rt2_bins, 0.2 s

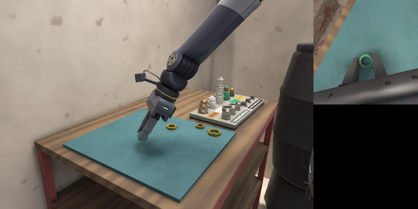R 581 173 880, 35 36 -87, 71 -70 0, 29. Base. Camera 203 628 1168, 55 -77 -32, -81 -59 0

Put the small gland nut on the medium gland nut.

0 125 93 139 128 128 114 255 128 128 128
